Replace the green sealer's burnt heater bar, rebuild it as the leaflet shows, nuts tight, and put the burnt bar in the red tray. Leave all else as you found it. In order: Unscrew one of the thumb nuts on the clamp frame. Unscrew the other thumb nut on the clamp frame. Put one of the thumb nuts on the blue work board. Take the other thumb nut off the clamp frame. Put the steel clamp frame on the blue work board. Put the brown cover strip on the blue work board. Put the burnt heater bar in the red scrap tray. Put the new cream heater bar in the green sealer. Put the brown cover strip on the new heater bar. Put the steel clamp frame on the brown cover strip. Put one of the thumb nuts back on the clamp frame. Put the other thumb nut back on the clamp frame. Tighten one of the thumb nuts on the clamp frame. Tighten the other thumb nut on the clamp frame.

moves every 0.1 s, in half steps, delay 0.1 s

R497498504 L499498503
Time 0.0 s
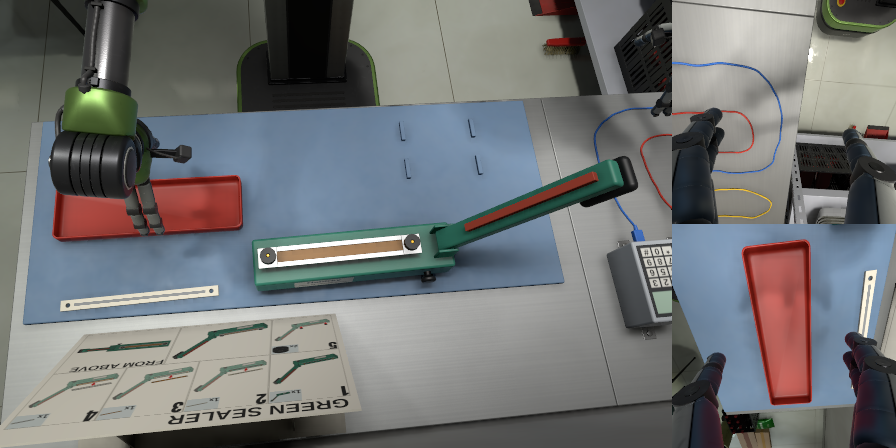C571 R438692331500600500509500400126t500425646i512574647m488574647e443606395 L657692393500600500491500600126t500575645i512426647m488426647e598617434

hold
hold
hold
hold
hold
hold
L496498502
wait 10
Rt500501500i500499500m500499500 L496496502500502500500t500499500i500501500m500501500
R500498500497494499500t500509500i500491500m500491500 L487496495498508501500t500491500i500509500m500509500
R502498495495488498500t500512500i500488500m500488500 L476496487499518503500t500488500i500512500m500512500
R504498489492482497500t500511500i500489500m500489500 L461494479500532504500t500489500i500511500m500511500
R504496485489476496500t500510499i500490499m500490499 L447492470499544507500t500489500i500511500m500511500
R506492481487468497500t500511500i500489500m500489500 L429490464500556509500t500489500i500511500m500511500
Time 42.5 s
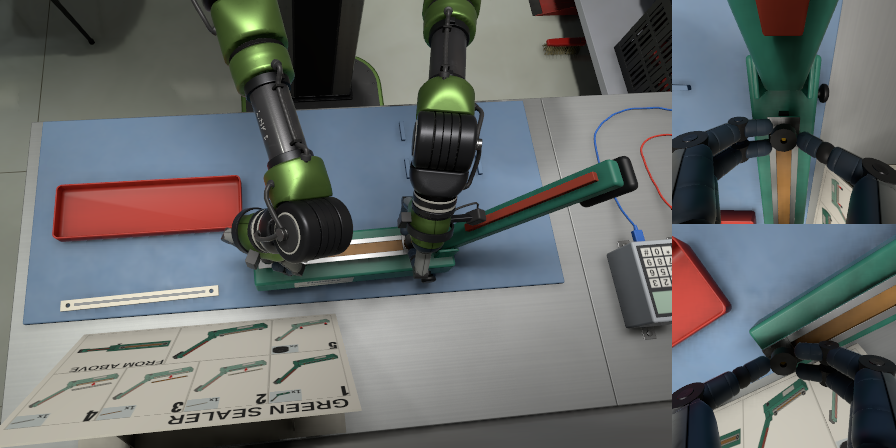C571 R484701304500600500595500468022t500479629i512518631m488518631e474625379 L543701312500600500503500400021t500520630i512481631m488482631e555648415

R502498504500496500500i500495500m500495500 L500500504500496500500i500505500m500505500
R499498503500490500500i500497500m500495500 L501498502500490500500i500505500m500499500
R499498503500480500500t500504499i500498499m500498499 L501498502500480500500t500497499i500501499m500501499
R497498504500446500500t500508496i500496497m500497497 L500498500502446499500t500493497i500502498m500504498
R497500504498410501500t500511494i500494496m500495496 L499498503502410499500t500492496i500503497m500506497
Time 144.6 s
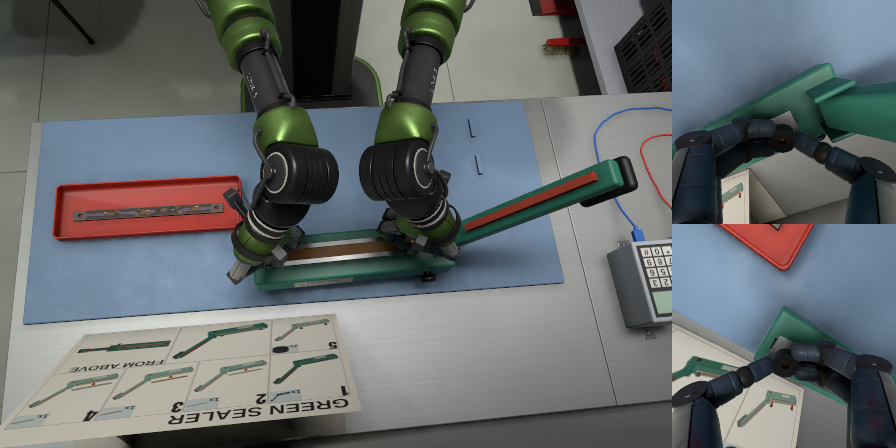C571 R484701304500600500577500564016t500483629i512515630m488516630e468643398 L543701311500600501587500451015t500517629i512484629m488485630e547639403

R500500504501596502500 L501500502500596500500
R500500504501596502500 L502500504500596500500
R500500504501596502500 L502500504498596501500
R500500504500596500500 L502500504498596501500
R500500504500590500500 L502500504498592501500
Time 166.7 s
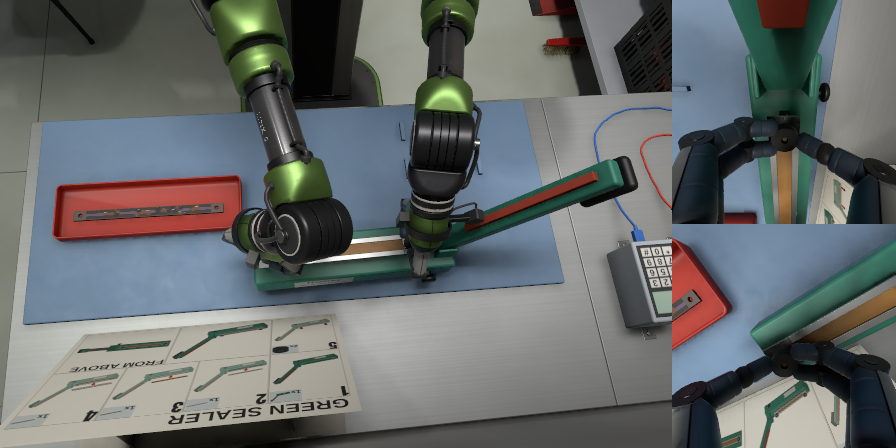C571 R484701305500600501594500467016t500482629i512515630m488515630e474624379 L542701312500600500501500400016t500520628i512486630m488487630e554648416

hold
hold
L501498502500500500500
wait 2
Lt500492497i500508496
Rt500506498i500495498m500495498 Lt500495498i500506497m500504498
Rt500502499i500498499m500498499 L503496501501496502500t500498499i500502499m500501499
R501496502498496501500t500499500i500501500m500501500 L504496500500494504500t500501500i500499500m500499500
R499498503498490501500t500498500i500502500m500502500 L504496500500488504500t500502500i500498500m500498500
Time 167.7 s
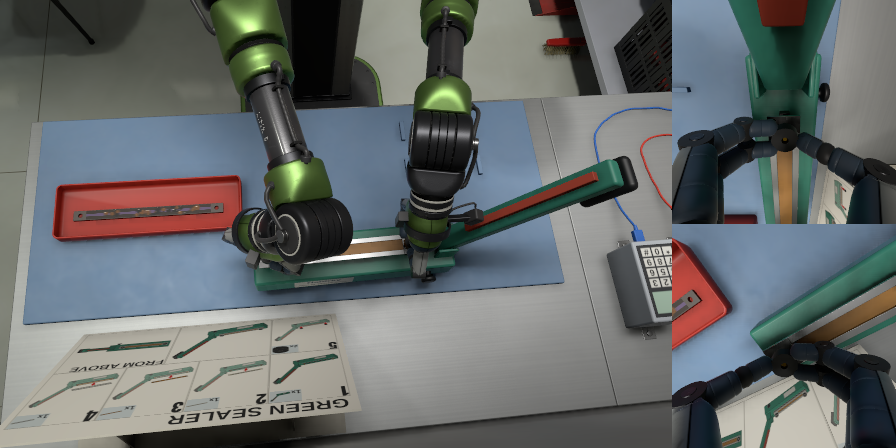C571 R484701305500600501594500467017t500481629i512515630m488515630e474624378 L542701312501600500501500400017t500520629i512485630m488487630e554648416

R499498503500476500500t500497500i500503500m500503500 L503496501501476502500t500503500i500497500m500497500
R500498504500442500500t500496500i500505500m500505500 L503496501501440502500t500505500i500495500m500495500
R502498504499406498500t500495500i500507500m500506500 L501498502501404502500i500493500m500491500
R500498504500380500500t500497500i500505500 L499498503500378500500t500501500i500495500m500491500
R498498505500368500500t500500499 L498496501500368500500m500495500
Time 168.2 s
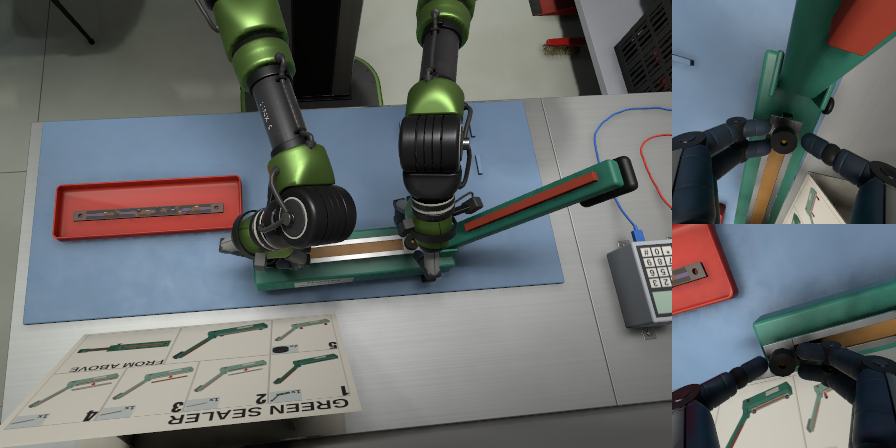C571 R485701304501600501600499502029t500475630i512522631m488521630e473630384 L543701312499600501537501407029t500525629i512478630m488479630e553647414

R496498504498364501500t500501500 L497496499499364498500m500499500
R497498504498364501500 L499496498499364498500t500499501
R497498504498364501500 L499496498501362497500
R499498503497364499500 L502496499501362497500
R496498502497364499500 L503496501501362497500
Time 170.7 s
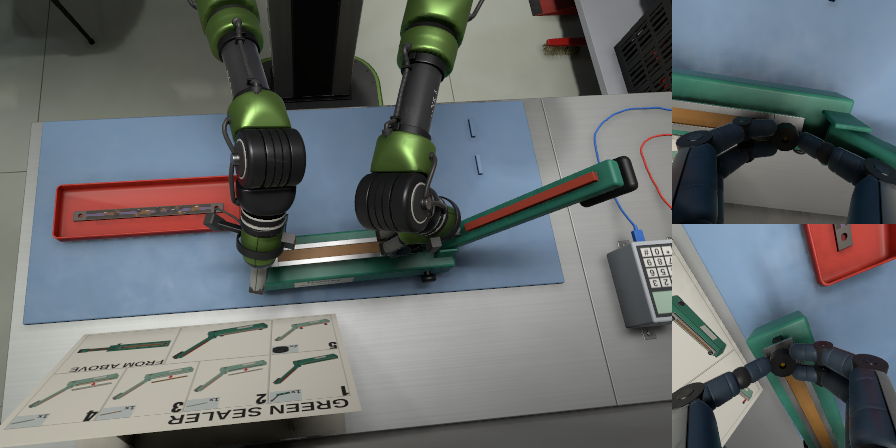C571 R484701305501600501518499598017t500480629i512514630m488514630e463647405 L543701311499600500598501517018t500521629i512484630m488487630e545628391

R501496502499634503500m500494497 L503496505497634499500t500492497i500506498m500504498
R501496502498636505500t500509496 L503496505497636499500t500492496m500505497
R499496503500636504500 L502496504497636499500t500492496i500507497m500506497
R499496503500638504500 L502496504497636499500t500491496i500508497m500507497
R499496503499636503500 L504496503496636500500
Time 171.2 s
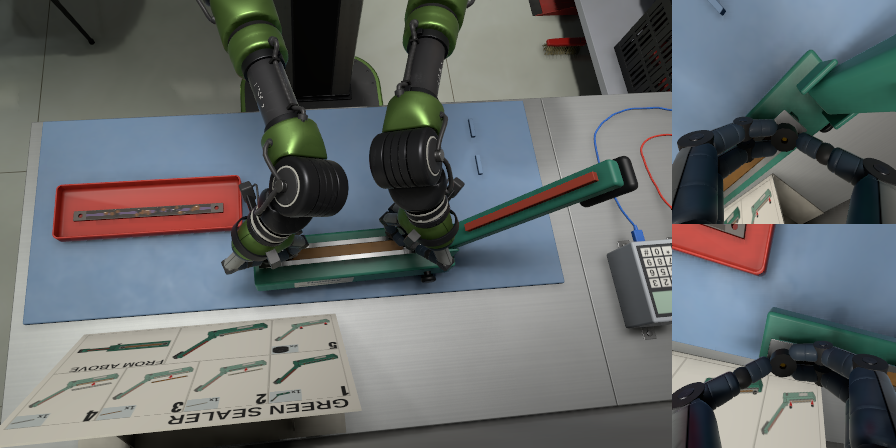C571 R485701305501600501593499536016t500480628i512513630m488514630e470639394 L542701312499600502566502425016t500519628i512485630m488487630e549643408

R497496504501630502500 L504496503496628500500
R498494505502594504500 L503496501494592501500
R498494505 L503496501496552502500
hold
hold
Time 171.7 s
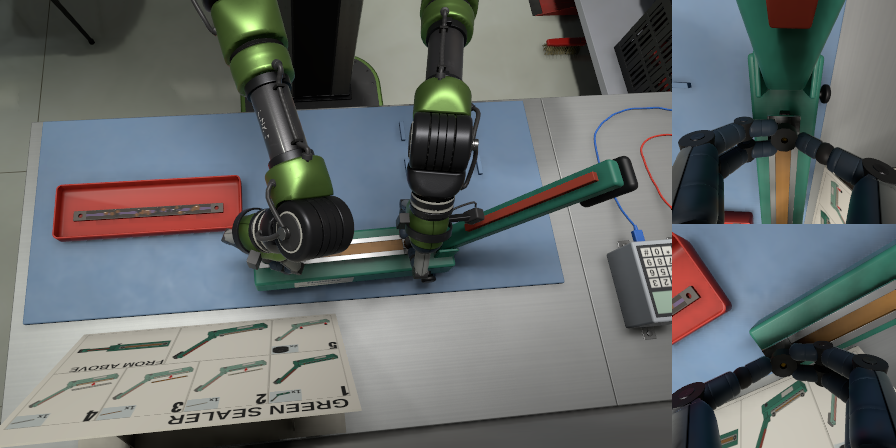C571 R484701304500600500595500469016t500481628i512514630m488514630e474625379 L542701312500600500503500400016t500519629i512485631m488487631e554647415

R498496505500502500500 L503496501
hold
hold
hold
R500496504 L501498502500500500500
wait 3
Rt500505498i500496498m500495498 L503498501501498502500t500495498i500505498m500504498
R500496504500498500500t500501500i500499500m500499500 L503498501501496502500t500499500i500501500m500501500
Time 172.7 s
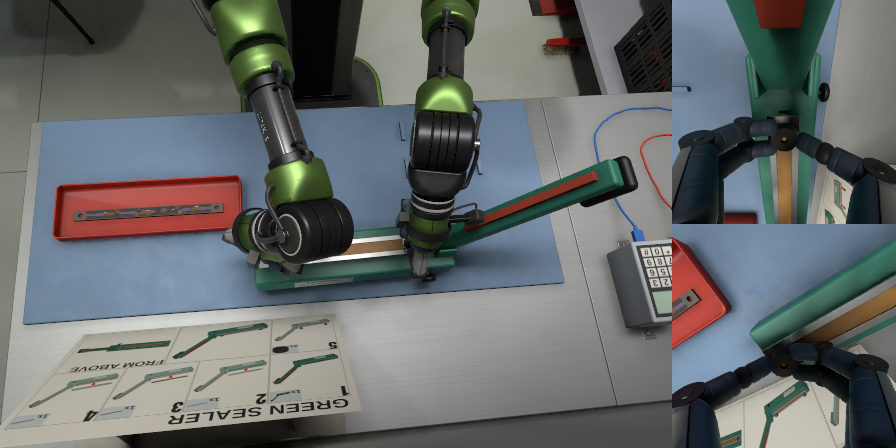C571 R484701305500600500594501467016t500481628i512514630m488514630e474624379 L542701312501600500501500400016t500519629i512485631m488487631e554648416

R500496504500492500500t500499500i500501500m500501500 L503498501501490502500t500501500i500499500m500499500
R500498504500480500500t500498500i500502500m500502500 L503498501501478502500t500503500i500498500m500498500
R499498503499444498500t500497499i500503499m500503499 L503498501501444502500t500504499i500497499m500497499
R501498502499408498500t500495500i500507500m500507500 L501500502501406502500t500505499i500493499m500493499
R500498504500380500500t500495500i500507500 L501498502500380500500t500503500m500491499
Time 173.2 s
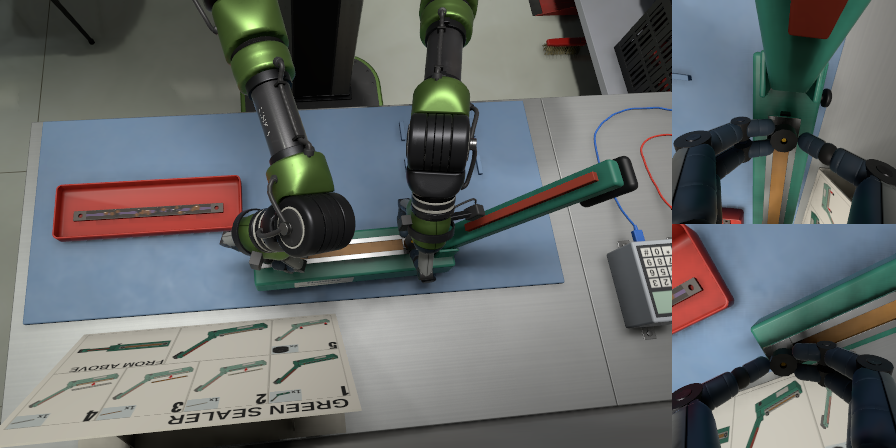C571 R484701304500600500599500484023t500478629i512517630m488517630e474627381 L543701312499600501519501402023t500523629i512482631m488483631e554647415

R500498504500368500500t500498500 L498498501499368498500t500500501m500493500
R498498505498364501500t500501500 L499496498499364498500t500499501m500497500
R497498504498364501500t500502501 L499496498498362496500
R497498504498364501500 L502496499500362496500m500501500
R496496502497364499500 L500496500501362497500
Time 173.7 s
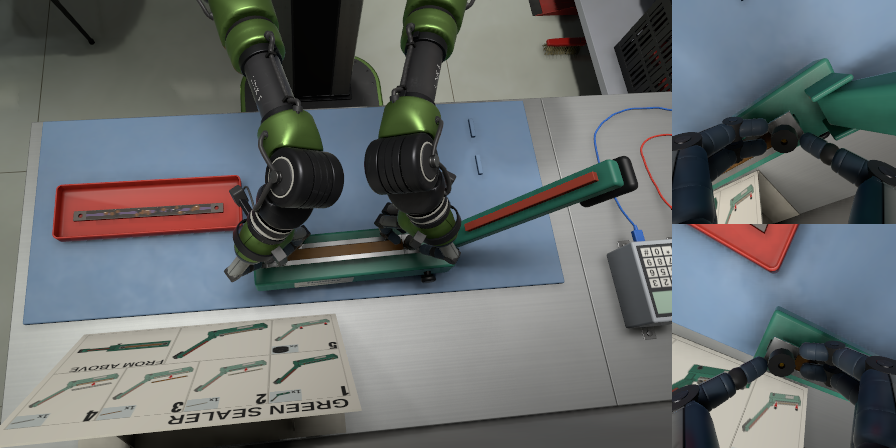C571 R485701305501600502572498569030t500476629i512523630m488523631e469641397 L543701312498600500590502456031t500524629i512477630m488476630e548641405

R496496502497364499500 L501496502501362497500
R496496502496370500500 L502494504501370497500
R497496499495406498500 L504494504503406496500
R499496498495448498500
R500498500497478499500 L503496505502478499500
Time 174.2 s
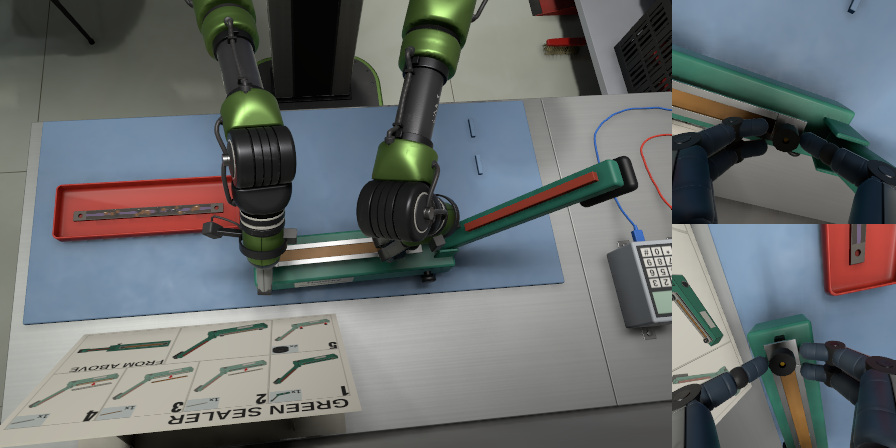C571 R484701305500600501500499600030t500476630i512523630m488523631e462648406 L542701311500600499594501535030t500524629i512477630m488477630e545625388

L503496505
hold
hold
hold
R499498503500502500500t500505500i500495500m500495500 L499498503500502500500t500495500i500505500m500505500
hold
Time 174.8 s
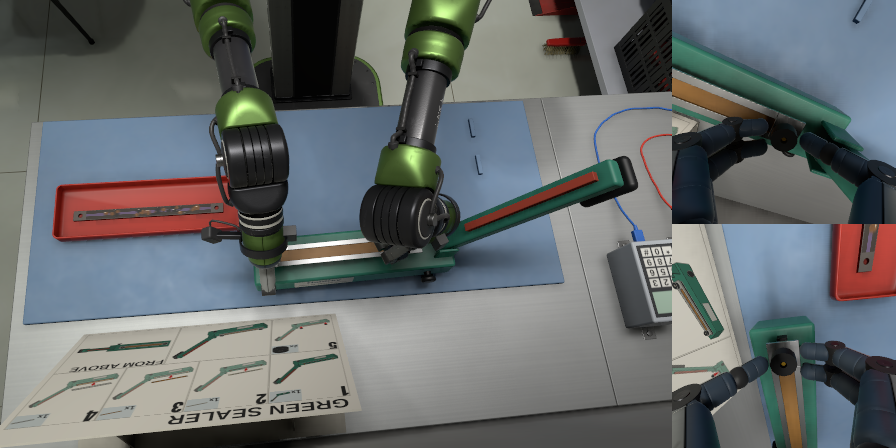C571 R484701305500600500491500600030t500476630i512523630m488523631e461648406 L543701311500600500590500544030t500524629i512477630m488477630e545622386

R499498503500504500500t500505500i500495500m500495500 L499498503498504501500t500495500i500505500m500505500
Rt500500499i500495500m500495500 Lt500501500i500505500m500505500
R500498504500504500500i500495500m500495500 L500498504498504501500i500505500m500505500
R500498504500504500500i500495500m500495500 L500496504500504500500i500505500m500505500
R501498502500510500500i500495500m500500499 L500498504500510500500i500499500m500505500
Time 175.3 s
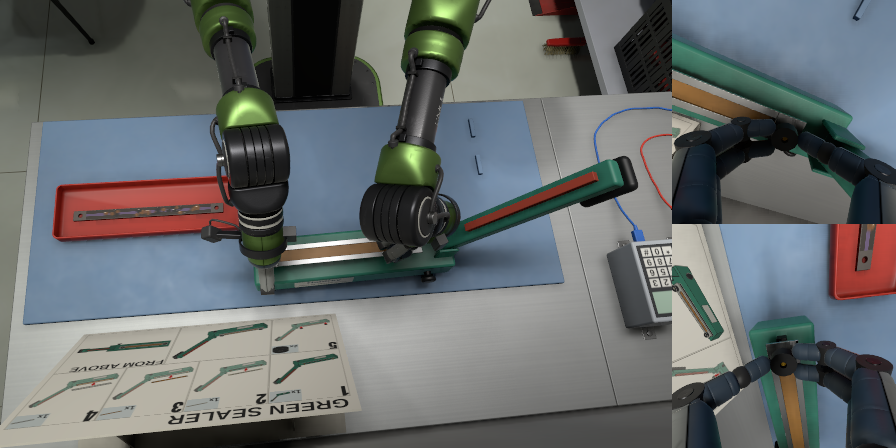C571 R484701305500600500493500600020t500478630i512516631m488516631e461648406 L543701311500600500591501541020t500522630i512484631m488485630e545623386

R501498502500520500500t500503499i500499499m500499499 L502498504500520500500t500499500i500499500m500502500
R501498502500554500500t500507497i500498498m500496498 L502498504500554500500t500495498i500503499m500501499
R501498502500590500500t500510495i500496497m500493497 L502498504500590500500t500492496i500506498m500503498
R501498502500618500500t500507497i500496498m500495498 L501498506500618500500t500491495i500507497m500504497
R502498504499630503500t500507497m500495498 L501498506497630499500i500507497m500505498
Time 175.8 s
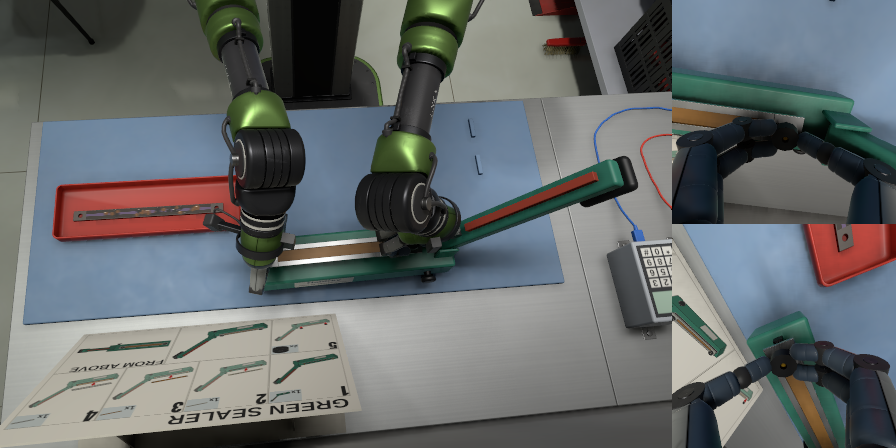C571 R484701305501600501526499597017t500480629i512514630m488515630e463647405 L543701311499600500600501509017t500520629i512484631m488487630e545628391

R501496502499636503500t500508496i500495497m500494497 L503496505497634499500t500491496m500506497
R501496502499638503500t500509496m500493497 L503496505497636499500
R501496502499638503500 L503496505497636499500
R501496502500638504500i500494498 L504496504497636499500t500492496i500507496
R501496502500636504500 L504496503496636500500
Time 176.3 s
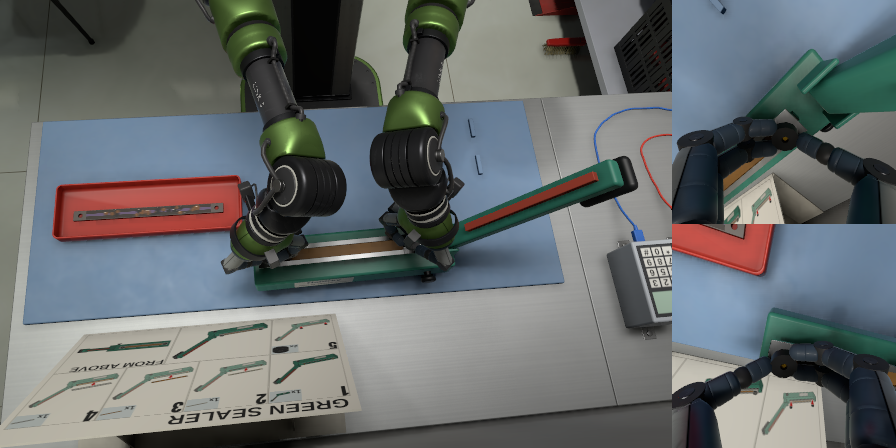C571 R484702305502600500593498536016t500481628i512514630m488514630e470639394 L542701312499600502566502425017t500520629i512485631m488487630e549643408

R499494503502630504500 L504496503496628500500
R497494504502594504500 L504496500494594501500
R497494504502554504500
L504496500496522500500
hold
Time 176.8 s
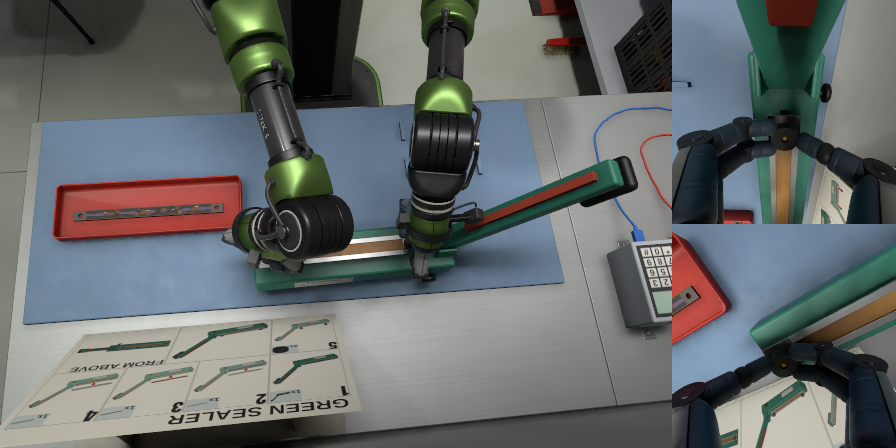C571 R484701305500600500595500470016t500481629i512513630m488514630e474626380 L542701312500600501505501400017t500520629i512485631m488487630e554647415

hold
hold
hold
L501498502500500500500
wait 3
L501498502500500500500
hold
hold
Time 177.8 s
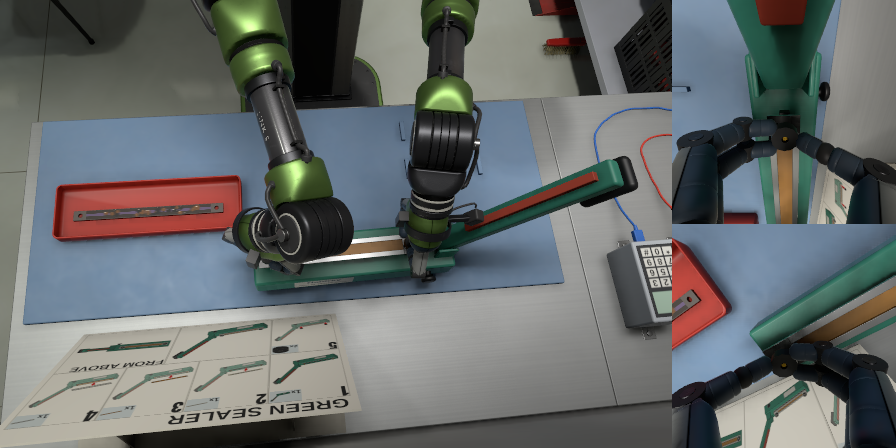C571 R484701305500600500594500467016t500481629i512514630m488515630e474624379 L542701312500600500500500400017t500520629i512485630m488487630e554648416

hold
Rt500506497i500495497m500495497 L503498501501496502500t500495498i500506498m500505498
R499496503500498500500t500502499i500499499m500498499 L504496500501494502500t500498499i500502499m500502499
R499496503500492500500t500499500i500501500m500501500 L504496500501488502500t500501500i500499500m500499500
R499498503500480500500t500498500i500502500m500502500 L504498500501478502500t500502500i500498500m500498500
R499498503500444500500t500497500i500503500m500503500 L503498501501444502500t500503500i500497500m500497500
R502498504499408498500t500496500i500505500m500505500 L501498502501408502500t500505500i500495500m500495500
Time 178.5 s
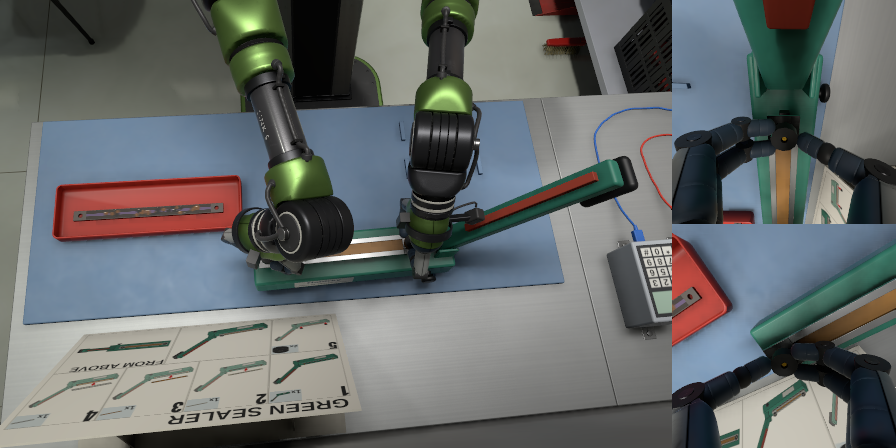C571 R484701305500600500596500471020t500479629i512516631m488516631e474625379 L543701312500600500506500400020t500521629i512483631m488485631e554647415

R500498504500382500500t500495500i500508500m500507500 L501498502500380500500t500504500i500494500m500492500
R498498505500368500500t500498500i500506500m500505500 L498498501499368498500t500501500
R498498505500364500500 L497496499499364498500m500496500
R497498504498362501500t500501500i500501500 L499496498499362498500
R497498504498364501500 L501496497501362497500
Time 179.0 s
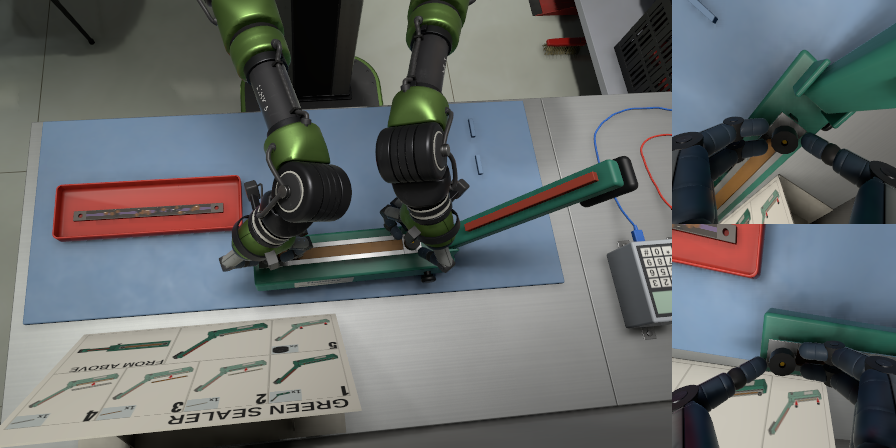C571 R485701305501600501593499537031t500475629i512523631m488523631e470639393 L543701312498600501566502425031t500525629i512477631m488477631e549643409

R497498504497364499500 L502496499501362497500
R497498504497364499500 L501496502503362496500
R498498501496370500500 L502494504503370496500
R497496499495406498500 L504494504503406496500
R499496498495448498500 L504494504501446497500
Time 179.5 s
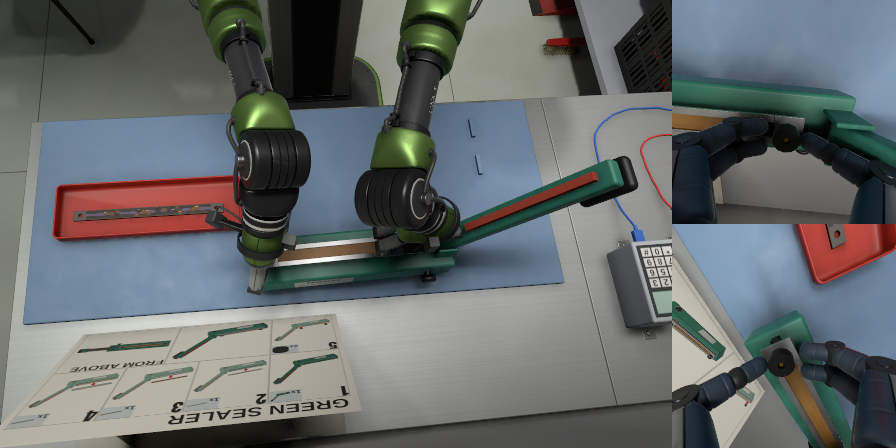C571 R484701305500600502514498599031t500475629i512523631m488523631e463647405 L542702311499600500598501521031t500525629i512476631m488477631e545628391

hold
hold
R502498504500498500500
hold
hold
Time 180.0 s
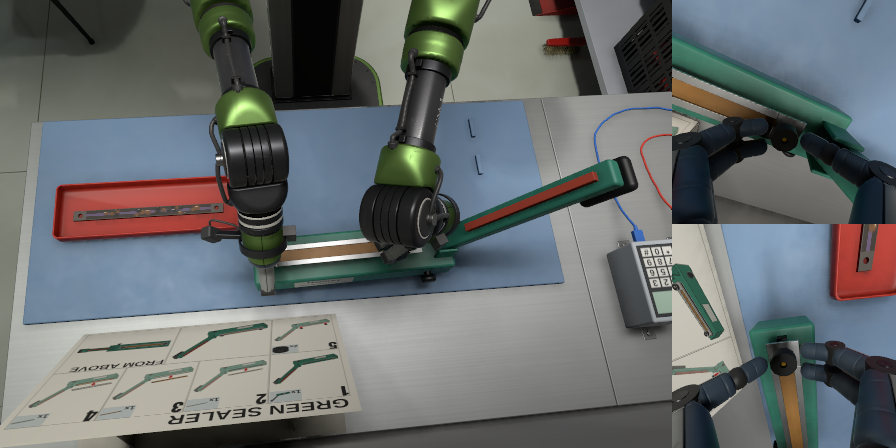C571 R484701305500600500491500600031t500475629i512523631m488523631e461648407 L543701311500600500590500544031t500525629i512476631m488477631e545622386

Rt500505500i500495500m500495500 L500498504500502500500t500495501i500505500m500505500
R499498503500502500500
R499498503500504500500i500495500m500495500 L500498504500504500500t500495500i500505500m500505500
Rt500499500i500495500m500495500 Lt500499500i500505500m500505500
R502498504500504500500t500499500i500495500m500495500 L500496504500504500500i500505500m500505500
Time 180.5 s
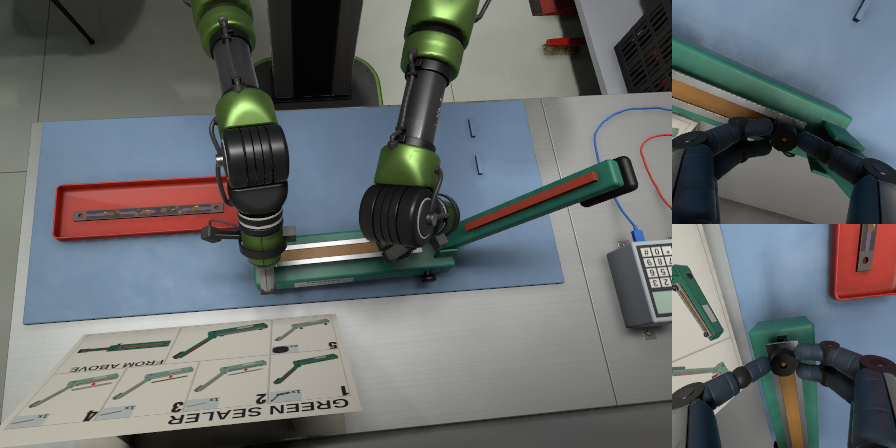C571 R484701305500600500492500600023t500479629i512519631m488519631e461648406 L543701311500600500590500543023t500521630i512481631m488481631e545622386

R501498502500504500500i500495500m500495500 L500496504500504500500i500505500m500505500
R501498502500510500500i500495500m500495500 L500498504500510500500i500501500m500505500
R501498502500520500500i500500499m500498500 L502498504500520500500t500497498i500502499m500501499
R501498502500554500500t500504498i500498498m500498498 L502498504500554500500t500492496i500504497m500503497
R501498502501590502500t500508496i500495497m500495497 L502498504498590501500t500491495i500505497m500504497
